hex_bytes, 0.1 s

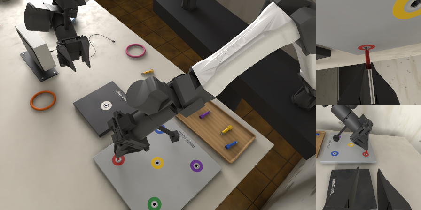R -185 438 441, 42 36 -83, -87 -10 -48, 36. L -76 549 244, -75 58 -31, 36 -2 -93, 11. Camera 1406, 3 81 59, 100 -4 0

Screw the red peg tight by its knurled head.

80080080080080080086380080980093F7EF8E6EB3
